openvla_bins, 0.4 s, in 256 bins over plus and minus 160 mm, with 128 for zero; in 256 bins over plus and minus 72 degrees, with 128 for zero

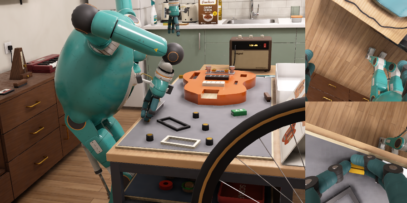R -21 47 1337, -37 86 37, -9 -42 90, 9, tips 0 -16 144, 12 0 143, -12 19 147. L 124 -393 2209, 5 96 29, 22 27 -94, 126, tips 0 75 145, 12 -74 147, -12 -74 147. Base. Camera 1324, -4 -96 -29

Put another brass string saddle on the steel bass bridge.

140 94 138 128 128 128 0 128 128 128 128 127 128 128 128 128 128 128 128 128 128 128 255 128 128 128 128 128 128 128 128 128 128 128 128
